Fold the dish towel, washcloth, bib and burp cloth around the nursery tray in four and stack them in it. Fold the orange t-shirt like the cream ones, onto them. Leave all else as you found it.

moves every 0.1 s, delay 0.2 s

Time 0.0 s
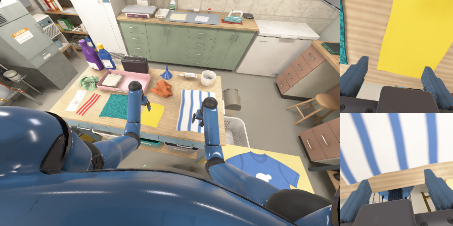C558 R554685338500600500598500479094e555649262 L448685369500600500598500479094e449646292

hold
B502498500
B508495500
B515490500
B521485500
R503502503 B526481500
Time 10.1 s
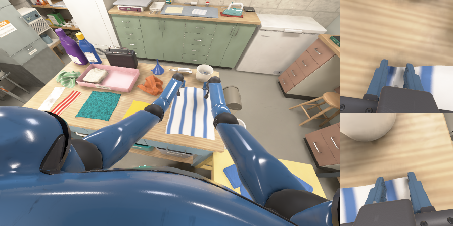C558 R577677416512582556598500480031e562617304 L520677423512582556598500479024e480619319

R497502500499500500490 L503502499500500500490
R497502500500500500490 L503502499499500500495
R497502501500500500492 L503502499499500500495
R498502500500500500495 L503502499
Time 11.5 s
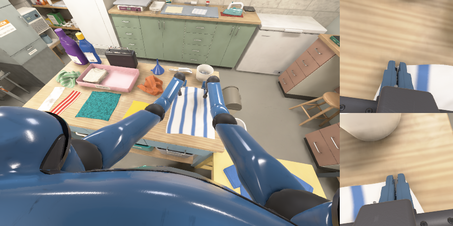C558 R574675415512583555598500479007e561618303 L522674422512583555598500479007e481620317

R500484495 L499483495
R499484494 L499483494
R499483493 L499484493
R498482491 L499483492
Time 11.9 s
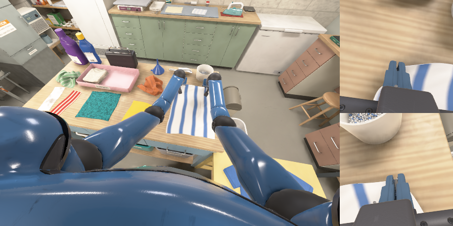C558 R574668413512582555598500479007e561621301 L522667421512583555598500479003e480622316

R498483489 L498482490
R498482488 L498482487
R498482486 L498482486
R497482484 L497483484
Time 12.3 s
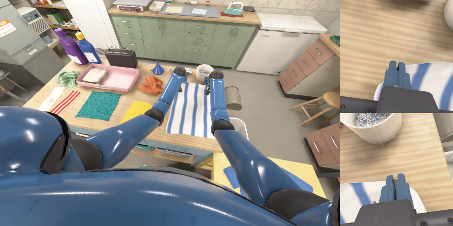C558 R573660409512582555598500479007e561625297 L521660416512583555598500479003e479626313

R497483483 L497483483
R497484481 L497483481
R497484479 L496484479
R496484478 L495485477500500500500
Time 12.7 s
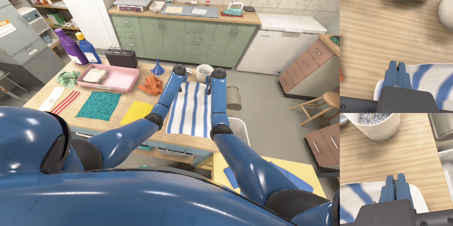C558 R572652402512582556598500479007e560630293 L520652409512583555598500479003e479630309

R496486476 L496485476
R496487474 L496487475
R495488473 L496488473
R495490472 L495490471
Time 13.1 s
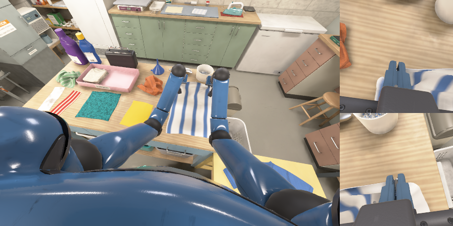C558 R571645392512582556598500479007e559635287 L518645399512582555598500479003e477635303

R495491471 L494491471
R494492470 L495492470
R494493469 L495494469
R494496468 L494496468
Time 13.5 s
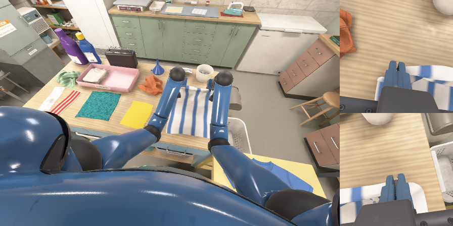C558 R569641379512582556598500479007e558640280 L516640386512583555598500479003e476640296

R494498468 L494497467
R494499467 L495499467
R495500467 L495501468
R495503468 L495503468
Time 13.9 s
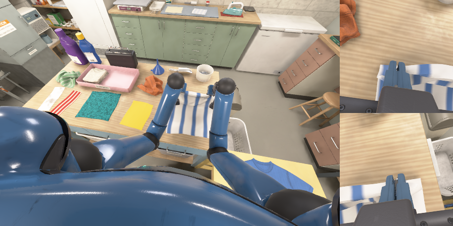C558 R566639362512582556598500479007e557645271 L513639369512583555598500479003e473645288

R494505469 L494504469
R494506470 L495506470
R495507470 L495507470
R495509471 L495509471
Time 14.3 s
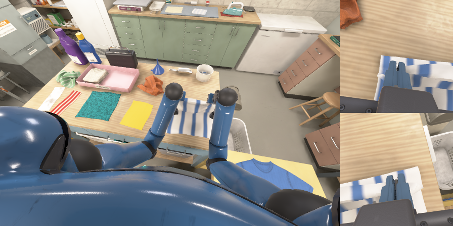C558 R564640350512582556598500479007e556650260 L511640357512583555598500479003e470649278

R495510472 L495510472
R496511474 L496511474
R496512476 L496513476
R496514477 L496514477
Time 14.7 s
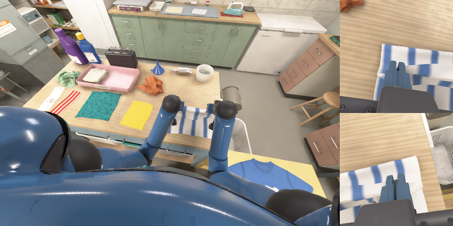C558 R562644337512582556598500479007e555653247 L509644344512583555598500479003e464653268

R496515478 L496514478
R497515480499500500500 L496515480
R497516482 L497516482
R497516484 L497517484
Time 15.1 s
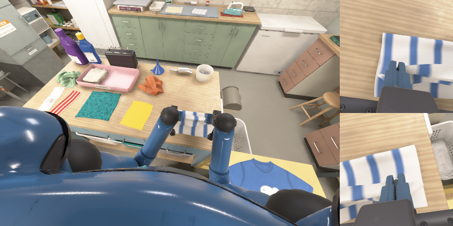C558 R560651326512583555598500479007e555655233 L507651333512583555598500479003e456655258

R497516486 L497517486
R498517488 L498517488
R498516489 L498516490
R499510493 L499509494
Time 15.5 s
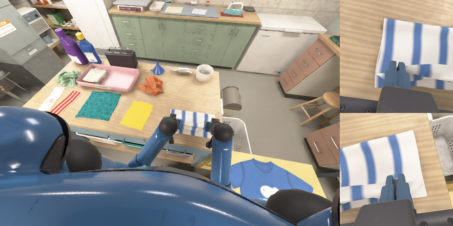C558 R559658320512583555598500479007e556655221 L506658327512583555598500479003e448655251

L500502498
hold
hold
hold
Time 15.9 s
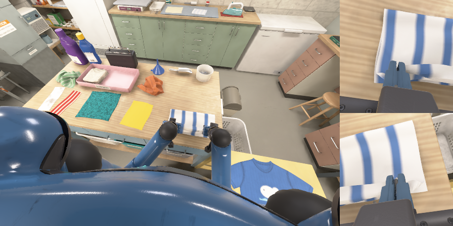C558 R558661318512583555598500479007e556654218 L505661325512583555598500479003e446655250

hold
R501495506 L501495505
R502490512 L502490512
R503487517 L503488517
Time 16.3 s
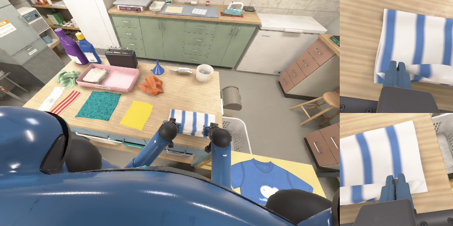C558 R558661318512583555598500479007e556654220 L505661326512583555598500479003e447655250

R504486520 L504486519
R504484521 L504484521
R504483522 L504483523
R504482524 L505483524
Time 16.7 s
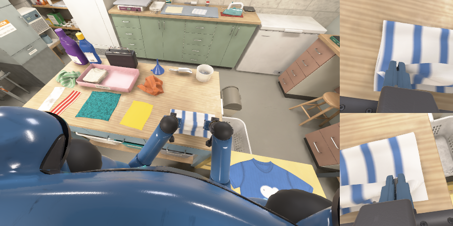C558 R560655326512583555598500479007e555655232 L507655333512583555598500479003e455655258

R505482526 L505482526
R505483528 L505482528
R505483529 L505483528
R505483529 L505483528
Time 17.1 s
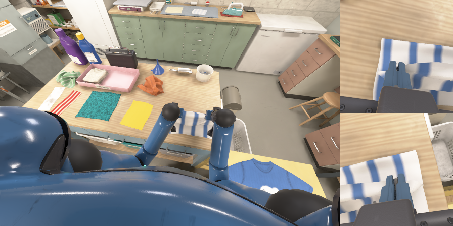C558 R562647339512583555598500479007e555653249 L509647346512583555598500479003e464652269

R505483528 L505483528
R505484528 L505484528
R505485527 L505485528
R505486527 L505487527
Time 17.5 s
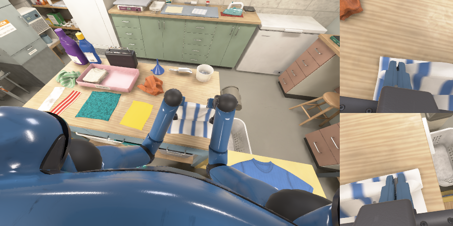C558 R564640350512583555598500479007e556648265 L511640357512583555598500479003e471648281

R504488526 L505488526
R504489524501500500500 L505488524
R504490522 L504490521
R503492519 L503492518
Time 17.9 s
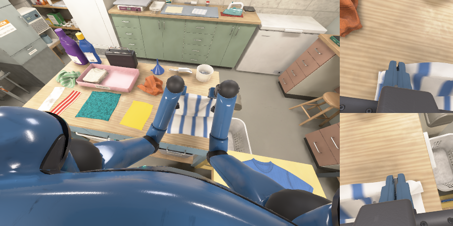C558 R566634364512583555598500479007e557643276 L514634371512583555598500479003e476642291

R503494514 L502493515
R501499504501500500500 L500499505502500499500
R499505494503500500500 L499505494503500499500
R497508488504500499500 L498509488503500500500
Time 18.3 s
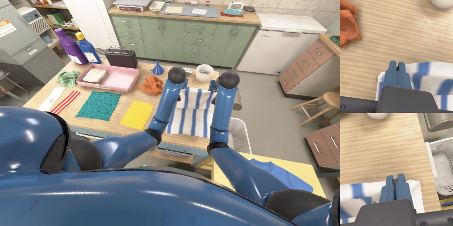C558 R567632369512583555598500479007e558640280 L514632377512582556598500479003e477640295

R497510486504500499500 L498510486504500499500
R498512485504500499500 L498511485504500499500
R498513485504500499500 L498513485504500499500
R497514485504500499500 L497514485504500499500
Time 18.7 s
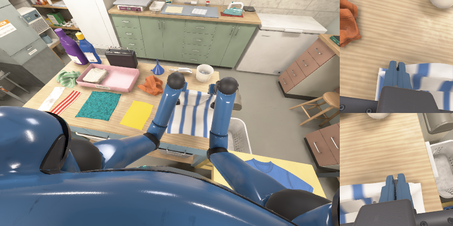C558 R567636365513579559598500479007e557645271 L514636372513579559598500479003e473645288

R497515483504500499500 L497514483505500499500
R497515482505500499500 L497515482505500499500
R497515481505500499500 L497516481505500499500
R497516481505500499500 L497516481505500499500
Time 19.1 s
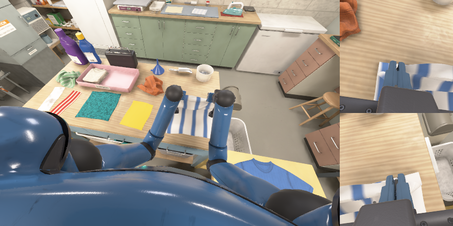C558 R565643358514575564598500479007e556651257 L513642365514575565598500479003e467650276

R497516481505500499500 L496516481505500499500
R497516481505500499500 L497516481505500499500
R496516481505500499500 L497517481505500499500
R496516480505500499500 L497517481505500499500
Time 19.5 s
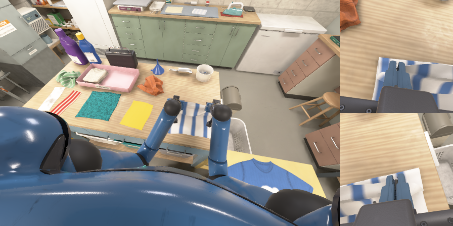C558 R564650349515570570598500479007e555655240 L511650356515570570598500479003e459654263

R497516481505500499500 L496515481505500498500
R497516482505500499500 L497515482505500498500
R497515483505500499500 L497515483505500499500
R497514483505500499500 L497514484505500499500
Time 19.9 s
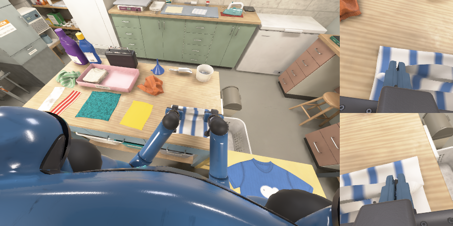C558 R563657341516564575598500479007e556655223 L510657348516563576598500479003e449655251

R498513484505500499500 L497513485504500499500
R498512486504500499500 L498513486503500500500
R498511487503500499500 L498511487503501500500
R498510489503500499500 L498509488503501499500
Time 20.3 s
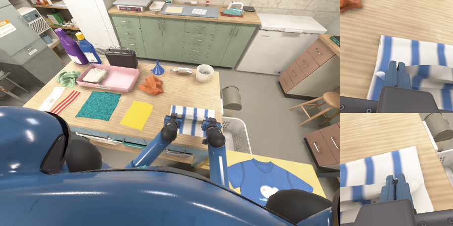C558 R562663334517558580598500479007e557653209 L509663341517558580598500479003e440654244

R498508490503500500500 L498508490503500499500
R499504494 L499505495
hold
hold
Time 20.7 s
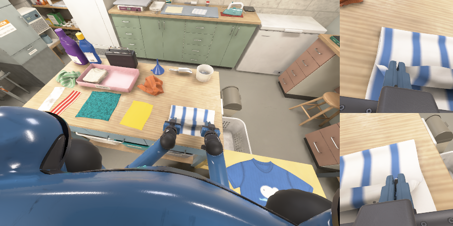C558 R561667329517554582598500479007e558651202 L508667336518554582598500479003e435653241

hold
R500500500
hold
hold
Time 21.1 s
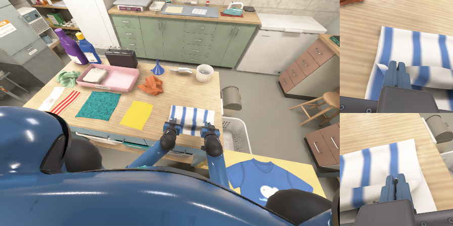C558 R561667329517554582598500479007e558651202 L508667336518554582598500479003e435653241

hold
hold
hold
R499501498 L499501496
R499502495 L498502493
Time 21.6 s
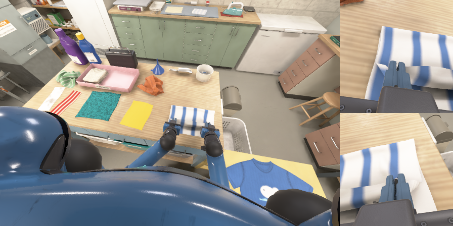C558 R561667329517554582598500479007e558651202 L508667336518554582598500479003e435653241

R499502494 L498502492
R499501495500500500513 L498501493500500500517
R501501497 L497501496
R504501498500500500533 L496501500500500500537
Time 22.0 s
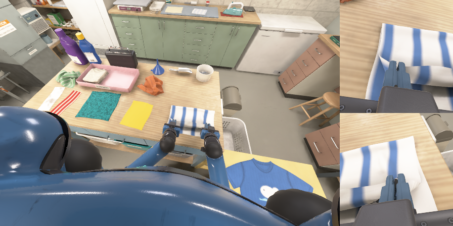C558 R560668327517554582598500479007e559650200 L507668333518554582598500479003e432652240

R506500499 L495500501
R506499499500500500533 L495499501500500500540
R506500498 L494499501500500500539
R505500498 L494500501
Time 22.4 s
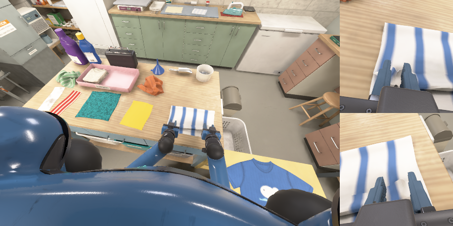C558 R563668326517554582598500479060e558650199 L505668333518554582598500479042e431652239

hold
L499500499
R499500495 L499500494
R498499488 L498500489
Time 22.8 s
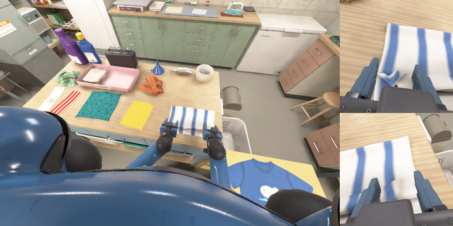C558 R564668325517554582598500479060e557649198 L503668333518554582598500479060e430652238

R497499484 L496499485
R496499482 L496498482
R496498481 L496498481
R496497482 L496497482
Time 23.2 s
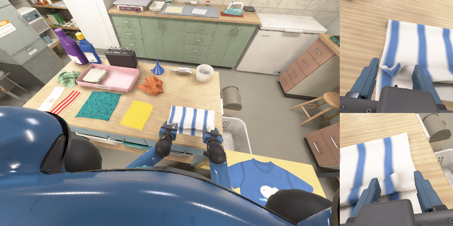C558 R562668318517554582598500479060e558647192 L502668326518554582598500479060e425650237

R496493483 L496493483
R496489484 L496490484
R497487485 L497487486
R498486487 L497485487
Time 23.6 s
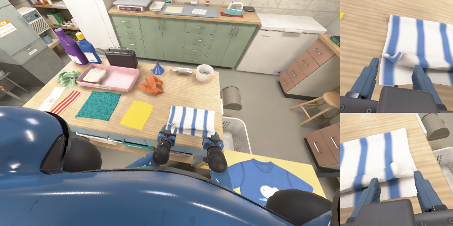C558 R561665311517554582598500479060e562642184 L500665319518554582598500479060e418648238

R498485490 L498485490
R498487492 L499487493
R499492496 L499492496
hold
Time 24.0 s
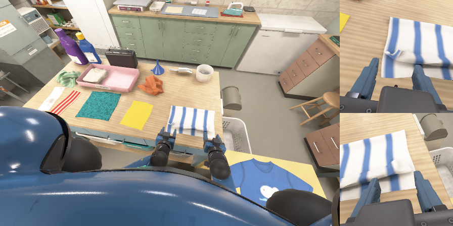C558 R560659306517554582598500479060e566640181 L499659314518554582598500479060e416648241

hold
hold
R500498500 L500498500
R500491500e500492501 L500492500e500492500
R500483500e500483501 L501483500e500483500
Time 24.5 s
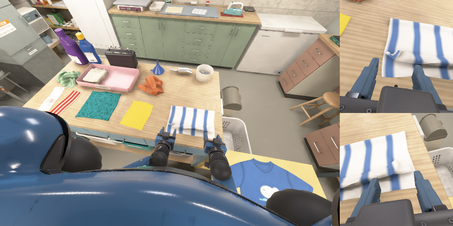C558 R560658306517554582598500479060e566640181 L499658314518554582598500479060e416648241

R500477500e500479501 L500477500e501479501
R500475500e500481501 L500475500e502480501
R500477500e500481501 L500477500e501481500
R500480500e500481500 L500480500e500481500
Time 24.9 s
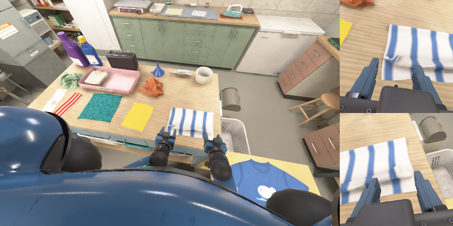C558 R560656306517554582598500479060e566640181 L499657314518554582598500479060e416648241

R500483500e500480500 L500482500e499480500
R500488500e500480499 L500488500e498480499
hold
hold
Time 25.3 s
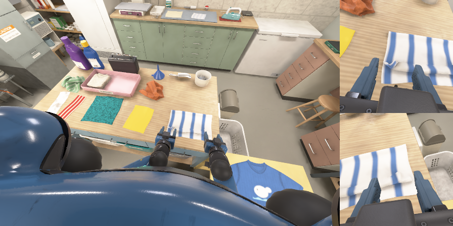C558 R560658306517554582598500479060e566641181 L499658314518554582598500479060e416648241

hold
hold
hold
R500503508496500500500 L504503507496500501500
R500508517492500501504 L508507514492500502504
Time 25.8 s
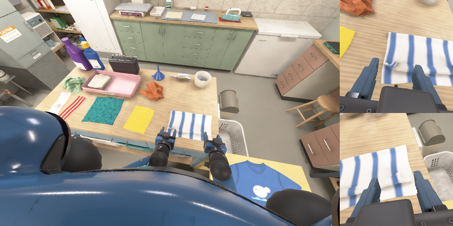C558 R560658306517554582598500479060e566640181 L499658314518554582598500479060e416648241

R499510522489500503500 L511510519490499502500
R499512524488500503506 L513511521488500502506
R499513525486500503500 L513512522486500503500
R499513525485500503509 L513513522485500503503
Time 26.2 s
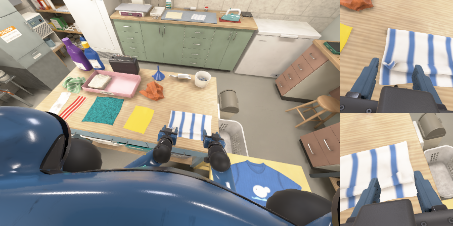C558 R560661314516565575598500479060e560649197 L503662321516565575598500479066e430652241

R499513525484500503500 L513514522484500503500
R499515524483500504500 L513514521484500504500
R499516523483500504500 L512515520483500504500
R499516521482500504505 L511516518482500504505
